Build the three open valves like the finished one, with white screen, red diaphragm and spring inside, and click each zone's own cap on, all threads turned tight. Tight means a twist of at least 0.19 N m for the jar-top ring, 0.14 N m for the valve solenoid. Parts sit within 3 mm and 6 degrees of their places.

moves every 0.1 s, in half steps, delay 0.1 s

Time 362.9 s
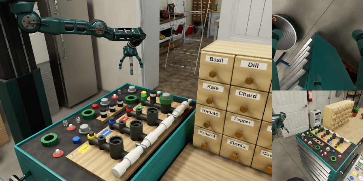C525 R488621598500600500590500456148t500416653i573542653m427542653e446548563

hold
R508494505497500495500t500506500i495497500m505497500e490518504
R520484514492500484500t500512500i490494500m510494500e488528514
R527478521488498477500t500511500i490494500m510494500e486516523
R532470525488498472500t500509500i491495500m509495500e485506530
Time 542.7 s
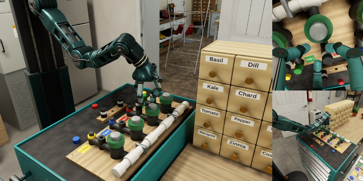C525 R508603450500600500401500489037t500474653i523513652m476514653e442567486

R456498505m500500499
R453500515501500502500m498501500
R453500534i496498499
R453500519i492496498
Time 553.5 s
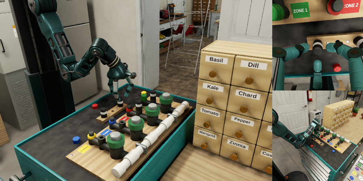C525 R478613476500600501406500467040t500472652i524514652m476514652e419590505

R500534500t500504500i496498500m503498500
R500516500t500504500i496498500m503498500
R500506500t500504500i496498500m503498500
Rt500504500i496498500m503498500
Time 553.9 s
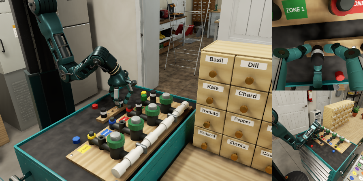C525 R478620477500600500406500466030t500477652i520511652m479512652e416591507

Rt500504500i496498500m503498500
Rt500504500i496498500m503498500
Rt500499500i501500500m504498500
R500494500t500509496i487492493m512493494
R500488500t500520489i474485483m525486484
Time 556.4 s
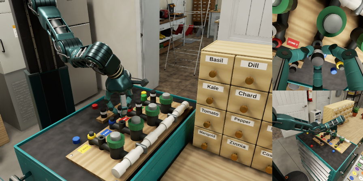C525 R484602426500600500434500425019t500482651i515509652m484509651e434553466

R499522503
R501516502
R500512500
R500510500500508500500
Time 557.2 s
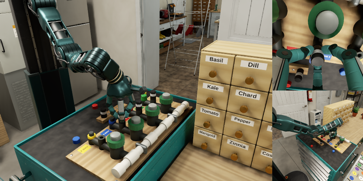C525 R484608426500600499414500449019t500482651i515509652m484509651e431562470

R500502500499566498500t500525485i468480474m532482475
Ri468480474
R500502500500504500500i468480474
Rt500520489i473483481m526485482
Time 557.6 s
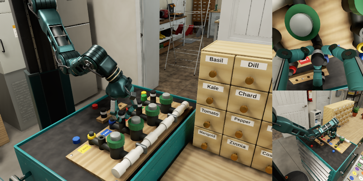C525 R484608426500600499400500496019t500483651i515509651m484509651e429570476

Rt500519490i475484483m524486484
Rt500515493i479487487m520489488
Rt500505498i492495497m507496497
R500502500500502500500t500499500i501500500m499500500
hold
Rt500499499i501501499m499501499
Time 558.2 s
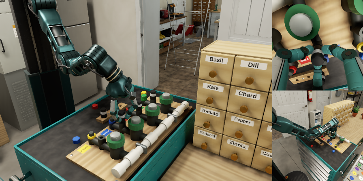C525 R484607426500600499400500497021t500481652i516509652m483510652e429570476

R500502500t500498499i501501499m499501499
R500498500t500496500i503502500m497502500
R500482500t500496500i503502500m497502500
R497468499503498501500t500498500
R486476499t500498501i503501501m498501501
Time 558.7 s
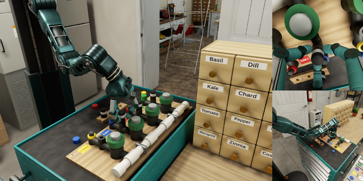C525 R484606426500600499400500497029t500477651i520511652m480511651e429569476

R475490497t500498501
R469500484m499501501
R471502468
R498504462t500506499
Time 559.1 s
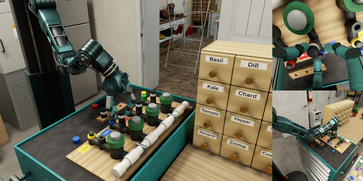C525 R481603425500600500400500496038t500469653i522513652m478513652e428569475

R529504471t500509498
R538498500
R533498527t500501500
R540500527t500499500
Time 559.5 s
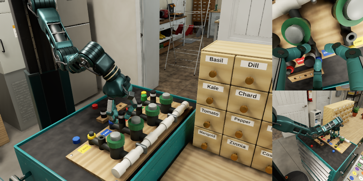C525 R483603419499600500400499496034t500475652i522513653m477513652e430564471

R555500518
R544500530m507496498
R516502546m509495497
R478504532m504498499
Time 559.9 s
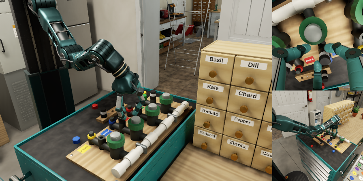C525 R491603426499600500400499496037t500474652i522513653m475514653e434563474

R456498508m501500500
R452498518i501500500m499501501
R447500537
R446500523i494496497
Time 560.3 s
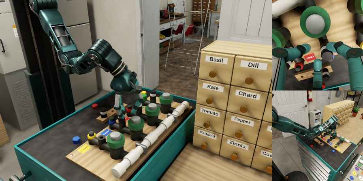C525 R487603429500600499400500495040t500474652i529517654m478513652e430570478

R453498491i491495497
R485500467t500499500i497498499
R516504457
R508502451
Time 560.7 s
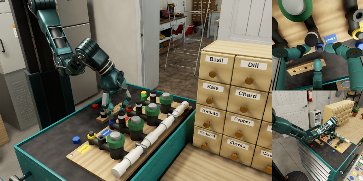C525 R478603430500600500400500496034t500475652i522513652m478513653e426572478

R487502440t500499501i501500500
R498504447
R526502466t500509499
R536496501t500504499
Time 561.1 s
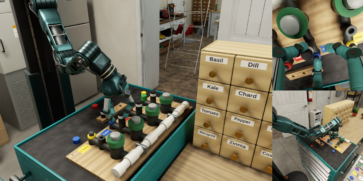C525 R480604421500600501400500496038t500471653i523513652m478513653e428566472

R533498531t500501500
R541500529
R555500518t500499500m502499499
R541502529m506496498
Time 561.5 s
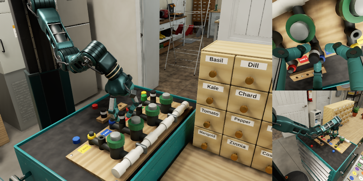C525 R486603423499600500400499496040t500474653i523513652m472516654e431564473

R514502546m508495497
R478502532m503498499
R457498510
R452500518m499500501
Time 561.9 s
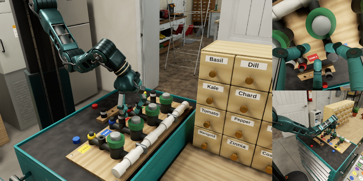C525 R491603429500600499400500496036t500474653i523513652m478513652e433568477

R455500537
R454498521i492495499
R455498488i491495498
R484502465i496498500
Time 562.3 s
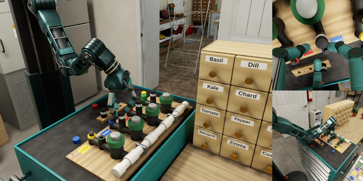C525 R481603432500600500400500496038t500474653i525514653m477513653e427573480

R512504458i500500499
R506502452i501501500
R486502443
R499504449
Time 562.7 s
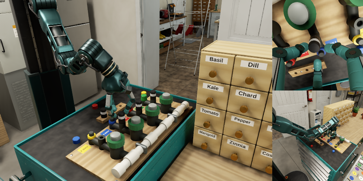C525 R481603427500600500400500495039t500468654i522513652m477513653e427569475

R526502466t500509498
R536496501t500504499
R533496531t500501500
R540500527
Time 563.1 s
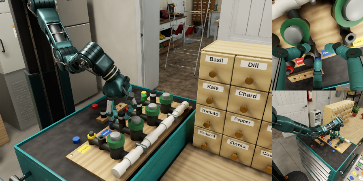C525 R483603419499600500400499496035t500474652i522513652m477513653e430563471

R554500516t500499500m502499499
R541502529m507496498
R515502547m509495497
R478502532m504498498
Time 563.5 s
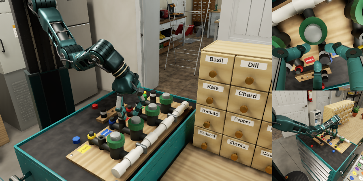C525 R491603425500600500400500496038t500474653i522513652m475515653e434563474

R456498505m501500500
R454500486
R462500483m499501501
R481496488i497498499
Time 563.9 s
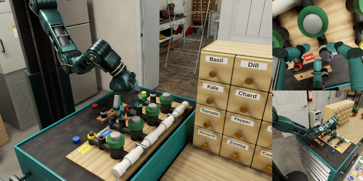C525 R486604427500600500400500495038t500474652i525515653m478513652e430569476

R498498497
hold
hold
hold
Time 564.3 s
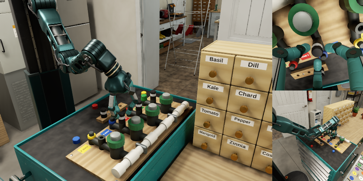C525 R484603426500600500400500496036t500474652i522513652m478513653e429568475

hold
R496498500
R497498499
hold
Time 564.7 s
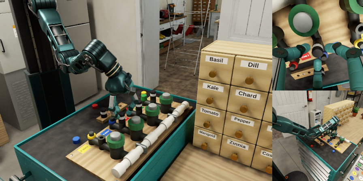C525 R484603426500600500400500496036t500474652i522513652m478513653e430568475

hold
R500502500500456500500t500505500i496498500m505497500
R498504501500410500500
R499502498500392500500t500505500i496498500m505497500
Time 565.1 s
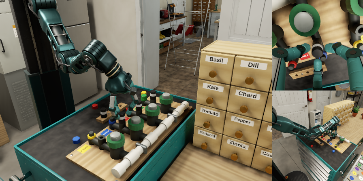C525 R484603426499600500401499484034t500474652i522513652m478513653e430567474

R502502499502398499500t500505500i496498500m505497500
R502502499502436499500t500501500i496498500m505497500
R502504499t500499500i496498500m505497500
R500502500500496500500t500506498i495497498m507496497
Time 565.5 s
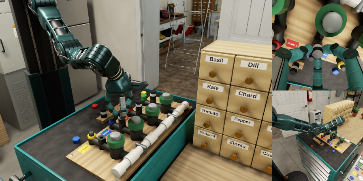C525 R484604426500600500432500426023t500480653i518510653m484509653e434554466

R498500501500506500500t500516493i483490490m519489488
R500502500500540500500t500525487i472484480m529483478
R500502500500578500500t500520489i475486483m525486482
R500500500500596500500i476486485m524486484
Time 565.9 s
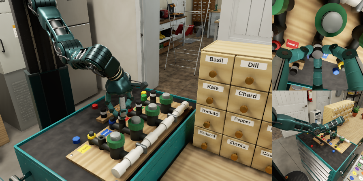C525 R484604426500600500425500433019t500481652i516509652m486508652e433557467

R500500500500600500500t500522488i474485482m527485481
R499500498498600501500t500518491i478487486m522488485
R499500498498600501500t500521489i475486483m525486482
R499498498500600500500t500523487i472484480m528484479
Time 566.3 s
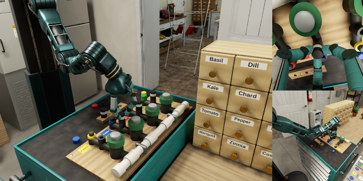C525 R484604426499600501400499499019t500481652i516509652m486508652e429569476

R498498497499596498500t500525485i469482477m530483477
R498498497497562499500t500526485m529484478
R498498497498524501500m529484478
Ri469483478m529484479
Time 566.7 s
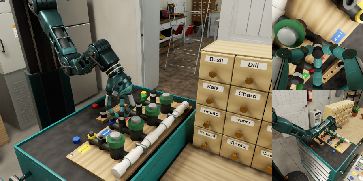C525 R484604427500600500417500556019t500481652i516509652m487507651e430574482

hold
Rt500520490i476486485m523488485
R497498495500506500500t500507497i491495496m508496496
Rt500499500i501500500m499500500
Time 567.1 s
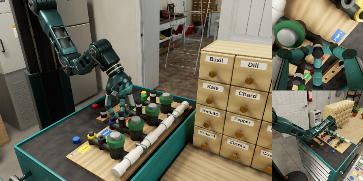C525 R484604427500600500418500557019t500481652i517510652m487508652e430573482

Rt500499500
Rt500499500i502501500m500500499
Rt500498500i502501500m500500499
R498494501t500495499i505503500m496502499
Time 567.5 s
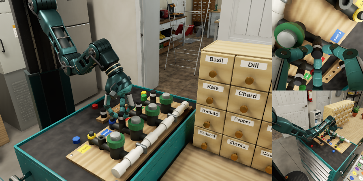C525 R484604426500600500419500559025t500479652i518510652m483510653e430573482

R496472505500486500500t500491499i506504500m492505499
R491450512500470500500t500494500m491505500
R473448533500462500500m495503501
R456462558501462502500
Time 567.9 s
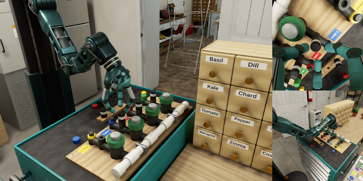C525 R482597428500600500412501547040t500471652i524514652m476514652e430572481

R445494571501462502500
R441522576501462502500
R443544575503462501500
R447556570503462501500
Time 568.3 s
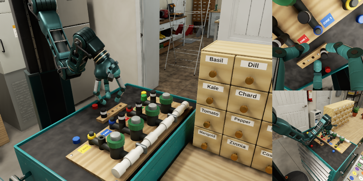C525 R471597442500600499402500521041t500471652i524514652m475514653e423580486

R456558558501462502500i501500500
R466552544501464502500
R481530523503478501500
R495512508
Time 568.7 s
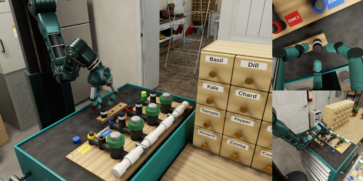C525 R462608454500600499400500494041t500471652i525514652m475514653e414588496

hold
hold
R500500500500500500500
hold
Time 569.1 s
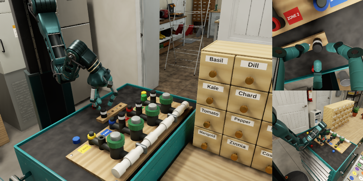C525 R462609454500600500400500493041t500471652i525514652m475514653e413589496

R498516501t500504500i496498500m505497500
R500548500
R500560500t500504500m505497500
R500546500t500504500i496498500m505497499
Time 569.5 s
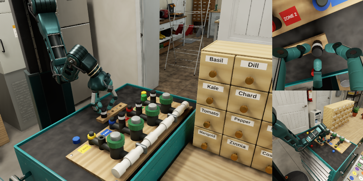C525 R462615454500600500400500493034t500475652i522513652m479512653e412590498

R500526500t500504500i496498500m505497500
Rt500504500i496498500
Rt500504500i496498500m504498500
Rt500499500i496498500m500500499
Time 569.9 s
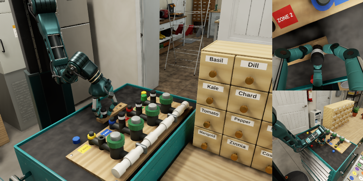C525 R462620454500600500400500493025t500479652i518511652m483510653e410591501

Rt500499500i498499500
Rt500511495i487493493m514492492
R500498500t500521490i477487485m525486485
R500494500t500519491i479488486m523487486
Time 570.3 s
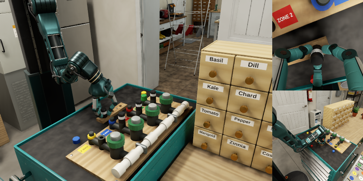C525 R462620454500600500400500493021t500480652i516509652m485509651e410591501

R500478500t500521489i477487484m525486484
R500460500i477487485
R501448483500496500500
R505450455500490500500
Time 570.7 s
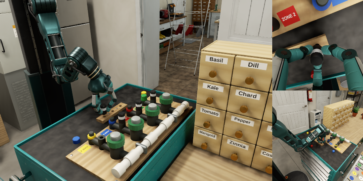C525 R462614454500600500400500493019t500480652i515509651m485508651e411590499

R508456425500484500500t500523488i474485482m528484481
R510466405500482500500t500526486i472483479m531482478
R513474394500482500500t500528483i469482475m533481474
R512478392500482500500i469482476
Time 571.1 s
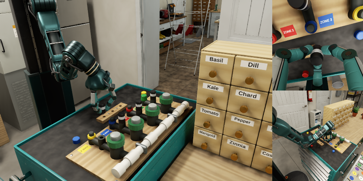C525 R464605437500600500402500482019t500481652i515508651m486508651e417582485

R513482394500482500500
R513486394499484498500
R510492405499484498500
R508498420497486499500
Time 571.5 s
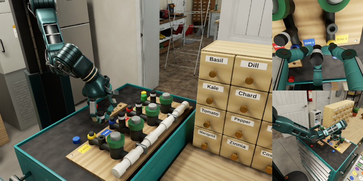C525 R466602414500600501405500469019t500481652i514508651m486508651e421565467

R506502438497486499500
R504502465
hold
R500502500t500526485i471483479m532482476
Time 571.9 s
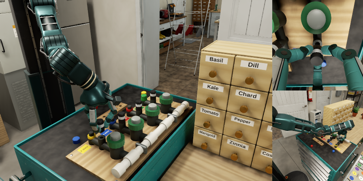C525 R468602403500600500408500462019t500481652i514508651m486508651e424547456

Rt500520489i478487485m526486483
Rt500520490i478487486m525486484
Ri478487486
hold
R501500502
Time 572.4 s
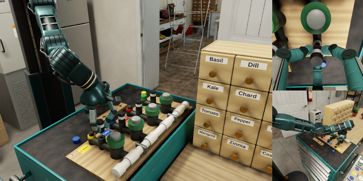C525 R468602403500600500408500462019t500481652i515508651m485508652e424547456

R501502502
hold
hold
hold
R501510497503500501500
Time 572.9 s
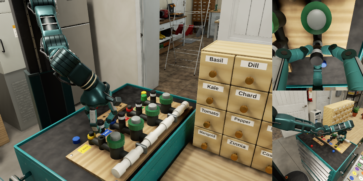C525 R468603403500600500408500462019t500480652i515508651m485508652e424547456

R499518498504500500500
R497518499504500500500t500522488i477486485m527485481
R497516499t500521489i478487486m526486483
R500512500i479487486
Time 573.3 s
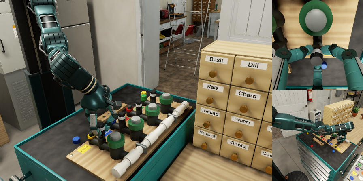C525 R468606403500600502408501462019t500480652i515508651m485508651e424544455

R500508500500504500500
R500504500500524500500
R500502500500546500500
R500502500500558500500t500522488i477486485m527485481
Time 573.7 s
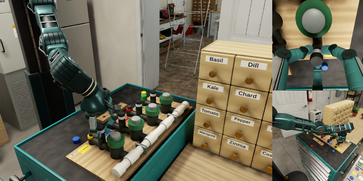C525 R467607403500600503405501469019t500481652i515508651m485508652e423546456

R501502502500550500500t500526485i473484480m532482476
R500502500499526498500i473484481m531483477
Rt500523488i476486484m528484480
Rt500520490i479488487m526486483
